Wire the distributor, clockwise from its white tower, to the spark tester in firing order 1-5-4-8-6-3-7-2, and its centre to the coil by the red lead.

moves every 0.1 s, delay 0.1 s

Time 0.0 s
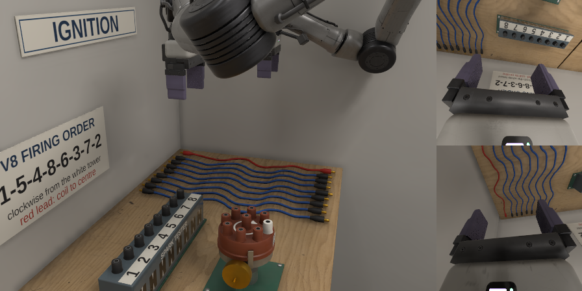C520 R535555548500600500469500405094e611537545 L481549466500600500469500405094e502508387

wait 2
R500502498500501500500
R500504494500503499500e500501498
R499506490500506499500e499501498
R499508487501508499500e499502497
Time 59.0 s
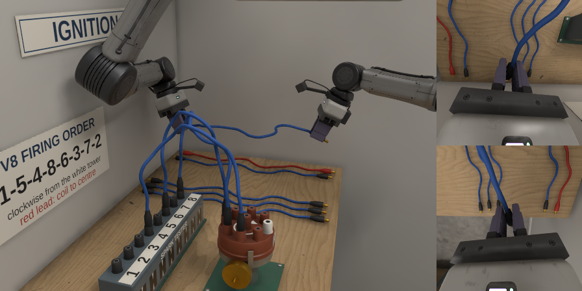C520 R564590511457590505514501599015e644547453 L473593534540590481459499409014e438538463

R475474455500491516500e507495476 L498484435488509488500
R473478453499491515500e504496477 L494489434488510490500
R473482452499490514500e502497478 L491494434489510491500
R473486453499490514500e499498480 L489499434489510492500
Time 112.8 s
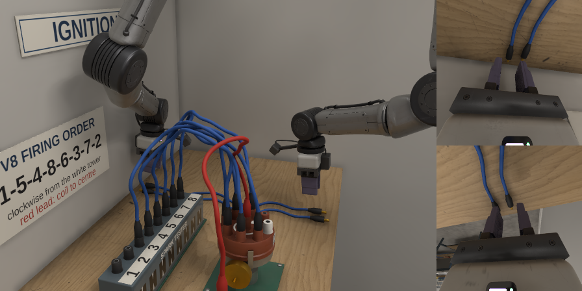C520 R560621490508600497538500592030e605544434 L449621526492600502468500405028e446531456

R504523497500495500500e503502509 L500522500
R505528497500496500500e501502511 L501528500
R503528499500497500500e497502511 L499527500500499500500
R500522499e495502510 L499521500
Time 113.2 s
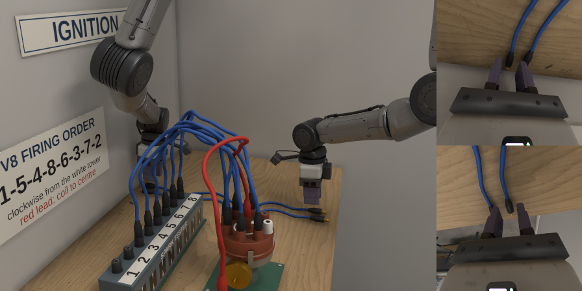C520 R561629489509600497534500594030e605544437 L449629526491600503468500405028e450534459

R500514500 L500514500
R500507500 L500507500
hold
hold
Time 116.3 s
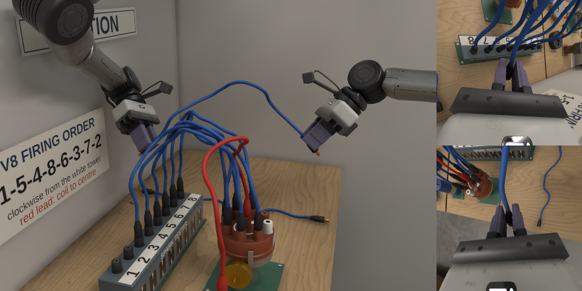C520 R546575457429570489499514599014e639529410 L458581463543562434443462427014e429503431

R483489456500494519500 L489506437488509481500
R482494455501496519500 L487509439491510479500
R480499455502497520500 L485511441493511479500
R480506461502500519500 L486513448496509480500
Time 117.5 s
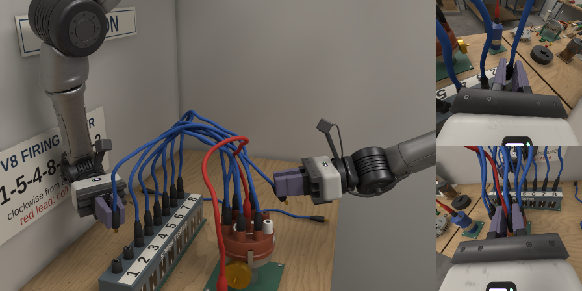C520 R525585425401513501502501600015e632527403 L452596413559514420420499441014e434509432

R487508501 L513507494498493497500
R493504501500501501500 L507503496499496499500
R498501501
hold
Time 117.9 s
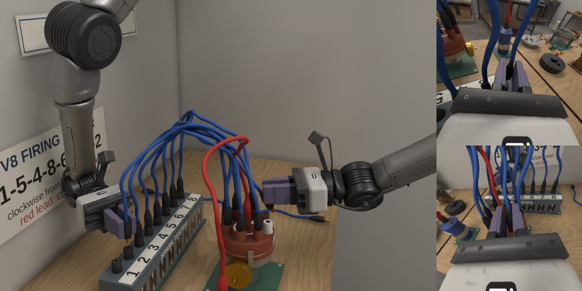C520 R520588426400508505505500600015e622529401 L457599410567509426426500433014e440515432

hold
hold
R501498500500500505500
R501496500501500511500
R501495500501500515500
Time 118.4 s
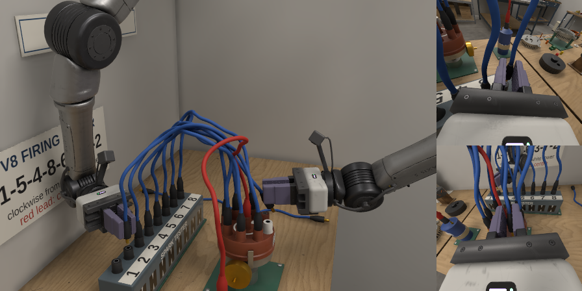C520 R520588425400506505505500600015e621529401 L457599410567509426426500433014e440515432

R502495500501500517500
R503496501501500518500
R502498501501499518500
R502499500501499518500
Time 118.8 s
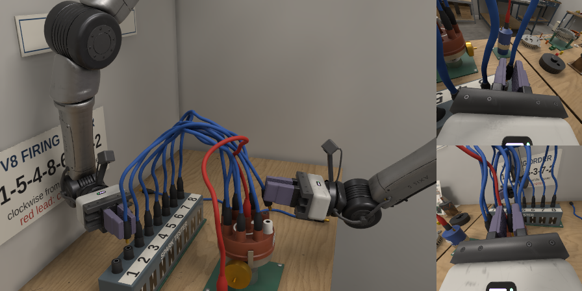C520 R521586425402481505505500600015e615532404 L457599410567509426426500433014e440515432

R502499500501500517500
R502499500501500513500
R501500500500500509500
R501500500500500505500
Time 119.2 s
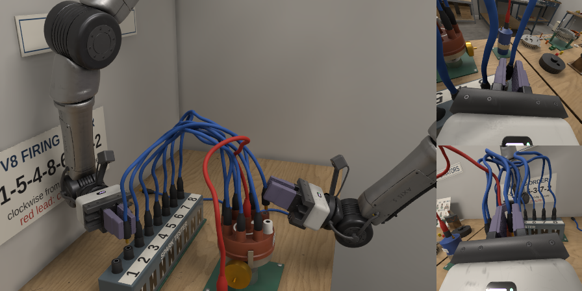C520 R522585426409458504505499600015e606536411 L457599410567509426426500433014e440515432

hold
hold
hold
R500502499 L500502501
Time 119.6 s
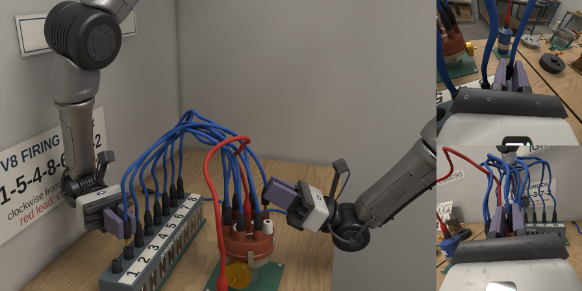C520 R522585426411454504505500600015e604537413 L457599410567509426426500433014e440515432

R500504499 L500505501500500499500
R500505500 L500507501
R500505501 L500507500
R499505500 L500506499
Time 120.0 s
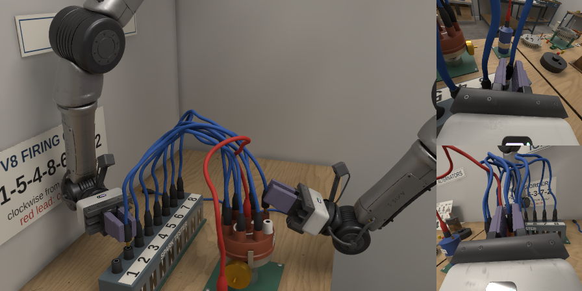C520 R522587425411454505505500600015e603538414 L457601411567509426426500433014e441517434

R500504500 L500505500
R500503500 L500503500
hold
hold
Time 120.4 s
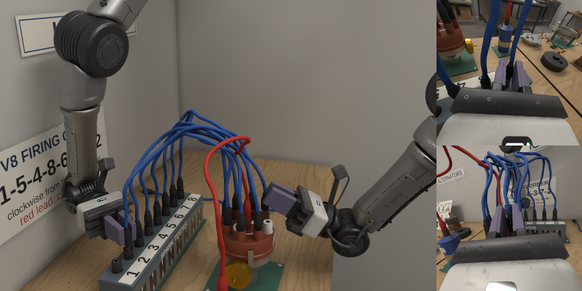C520 R522588425411454504505500600015e602538415 L457603411567508426426500433014e442519436

R501503500 L501504500
R501506500500500499500 L501507501501500501500
R501508500500499497500 L501509502502500502500
R502508500500499496500 L501508503503500502500
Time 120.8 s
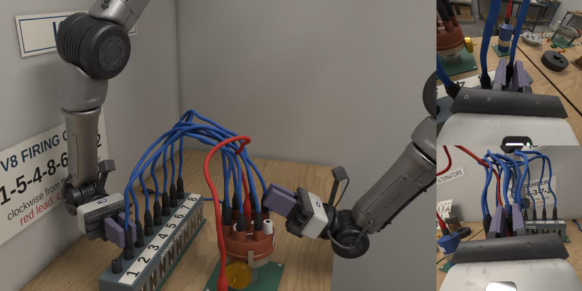C520 R522589425411454504505499600015e601538416 L457604411567509426426500433014e442520437

R503510500499500495500 L501509503
R504512500499500495500 L501509504503500502500
R505512500 L501507504
R504509500 L501506504
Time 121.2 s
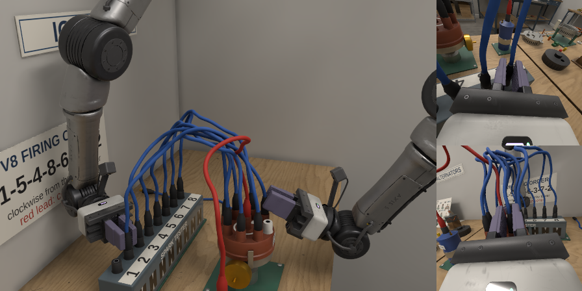C520 R522591426410456504505499600015e601539416 L457605411567510426426500433014e443521438

R503505500500500499500 L501503502501500501500
R502502500500500501500 L500501501500500500500
R501501500500500501500
hold
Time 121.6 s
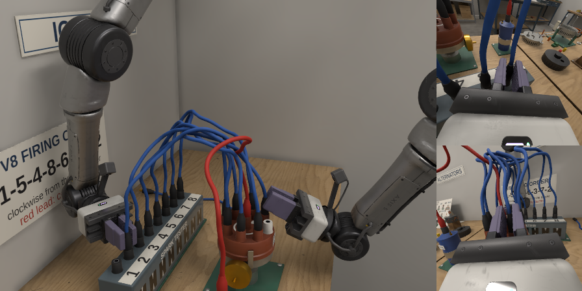C520 R522591426411454504505499600015e600539417 L457605411567509426426500433014e443521438

hold
R500500500500500500500 L500500500500500500500
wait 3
R500500500500500500510 L500500500500500500510
R500500500500500500507 L500500500500500500508
hold
L500501500
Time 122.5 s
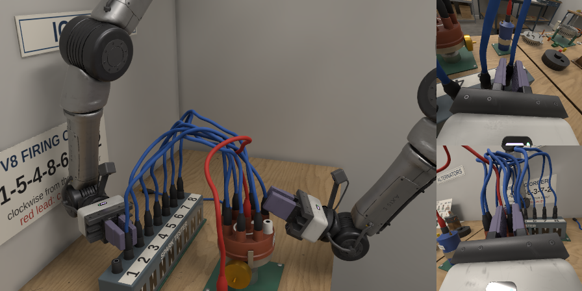C520 R522591425411454504505499600015e599539417 L457605411567509426426500433014e443521438

hold
hold
hold
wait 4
R501500500500500497500 L500499501
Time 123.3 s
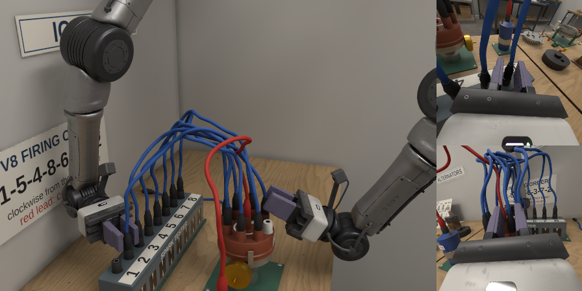C520 R522591425411454504505499600022e599539417 L457605411567509426426500433022e443522438

R502500500500500493500 L499499502500501500500
R504500498500500488500 L497498502
R505500499499500482500 L495498504501502501500
R509498500498499475500 L491496505502505502500
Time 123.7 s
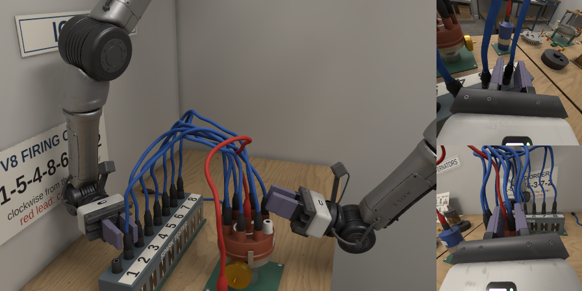C520 R523591425406466504505499600022e605537412 L456605411566509425425500434022e443521438

R514495501498498470500 L488493508504508504500
R522489504500496470500 L483488514508512509500
R527483509501494472500e567483505 L480485521513516515500
R527484517501493478500 L486487531515512518500
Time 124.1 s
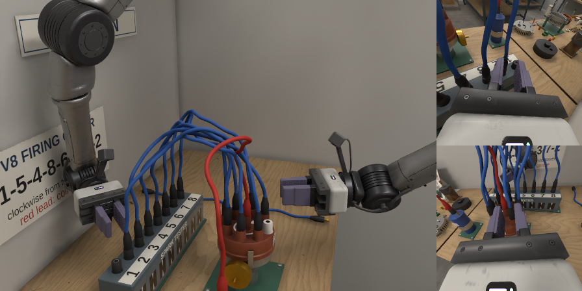C520 R530587426400509499499499600022e627528402 L449601416552523418416497446022e436514435

R525489523501493483500 L496491540514504518500
R520496525500494485500 L502496542512498516500
R516500524500496486508 L505499542512494514507
R515504526500498485500 L507502547513491514500
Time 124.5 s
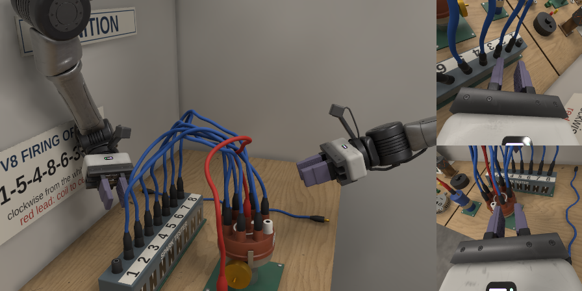C520 R541583436407535490489500599022e649526415 L448597433538551423416485449022e428502431

R516509530500500481500 L507504554515489516500
R516514535499503477500 L506506563517489517500
R516517536498506475500 L504506567519488517500e510512500
R516520536498509473500 L501508569521488517500e514517501
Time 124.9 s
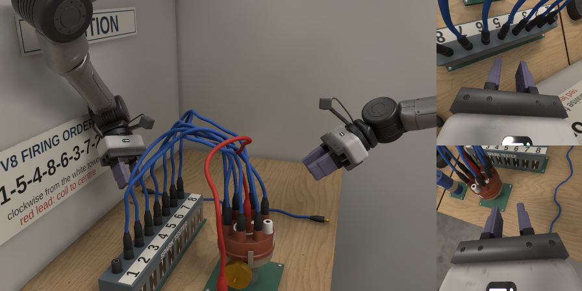C520 R547588449421561490491504600030e650526416 L450599458533576444429480432029e429502430

R516523536499511471500 L500510569521488517500
R515526535499513469500 L498513568520488517500
R515529534498513468500 L497515568520488517500
R514533533497513467500e450520509 L496519566519488517500
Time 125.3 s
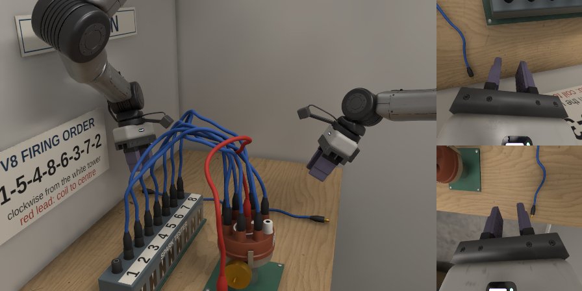C520 R554598465454589500510506599030e635531412 L450604488518595475448488416029e435511432

R512536531497513467500e448520519 L496523563517488517500
R509537525497510471500e453517523 L497527551513489515500
R507537518497508476500e461514524 L498530536509492512500
R504529510498505484500 L499527520506496507500
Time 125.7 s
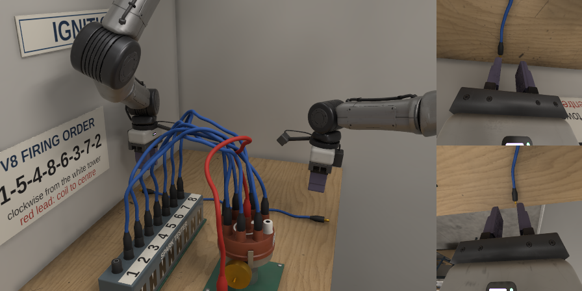C520 R560613477497600499529501596030e614539418 L448614513497600499465498406029e446525441

R501519504499502492500 L500520508503498504500
R500510500 L500511501
R500504499
R499501500500500500500
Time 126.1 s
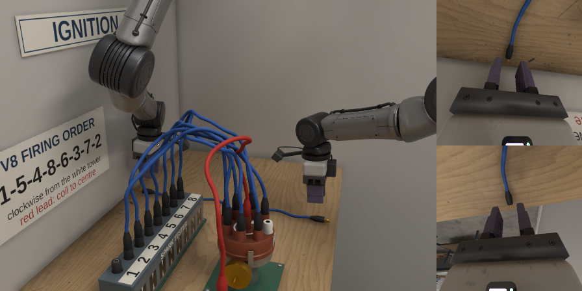C520 R561621479508600498532499595030e607542424 L448621517492600503468500405029e452531446

R499500500
hold
hold
hold
R500511499499500500500 L500512500
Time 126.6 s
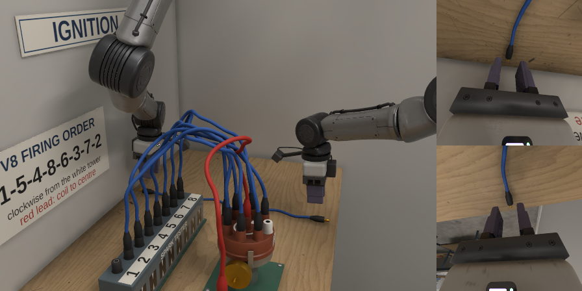C520 R560621479508600498532499595030e607542424 L448621517492600503468500405029e452531446

R501523499 L500523500
R502528500 L501528500
R501528500e496503514 L501528499
R500522500 L500523499
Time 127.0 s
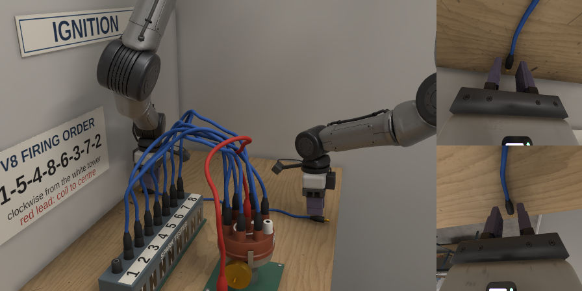C520 R561631479508600497532500595030e604543427 L448631517492600503468500405029e455534450

R500514500 L500515500
R500507499 L500507500
hold
hold
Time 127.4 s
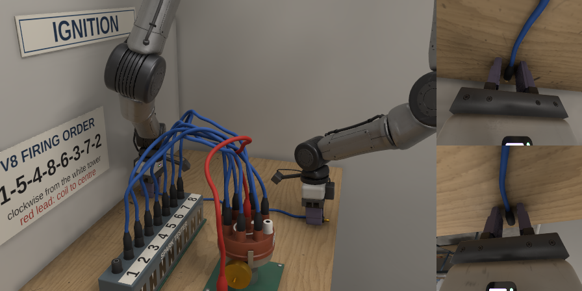C520 R561636478508600497532500595030e603544431 L448636517492600503468500405029e457536454

R500500500500500500470 L500500500500500500471
hold
hold
hold
hold
